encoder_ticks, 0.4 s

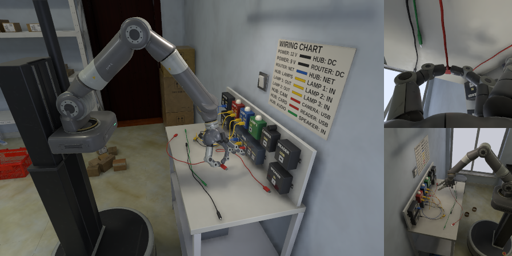R joints 2 41 4 102 -53 36 -8, 671 -78 86, 22 -32 -92, 81 59 -1, 9, tips 0 -17 159, 30 126 156, 0 15 160, -30 124 158. Torso joints 781. Camera 507 -860 671, 4 89 -45, 100 -4 -1
2069,2514,2088,3212,1445,2457,1961,9,0,-17,159,30,126,156,0,15,160,-30,124,158,781

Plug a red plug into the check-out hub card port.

2142,2516,2179,3209,1460,2396,1797,0,0,-9,154,30,126,156,0,3,154,-30,126,156,781
